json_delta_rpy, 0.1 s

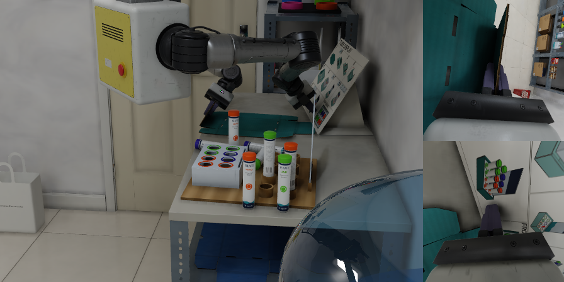R 668 -26 909, 65 -14 -75, 65 -41 64, 0. L 345 180 893, -73 -18 -66, -62 58 53, 4. Base. Camera -741 -1607 1528, 49 80 -34, 85 -52 0

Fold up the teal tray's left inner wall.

{"right": {"grip": 0.05}, "left": {"position": {"x": -1.0, "y": -0.3, "z": 0.0}, "grip": 0.00}}
